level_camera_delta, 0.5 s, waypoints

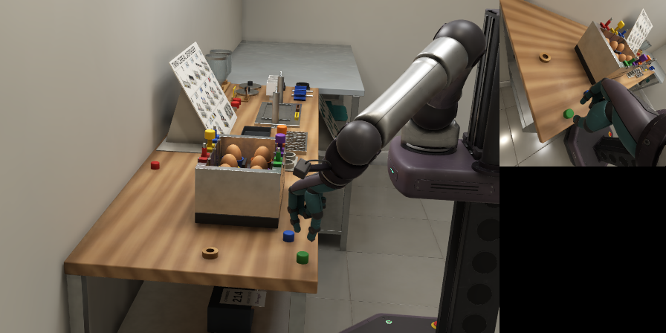R 122 527 1158, 0 100 1, -56 0 83, 16, tips 15 25 124, 15 68 126, 7 44 74, -10 40 66, -21 39 60. Base. Camera 593, 1 33 95, 100 -3 0

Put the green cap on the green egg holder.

R499549496499499501499i500500500m500499500r500500500l500500500 B500500500
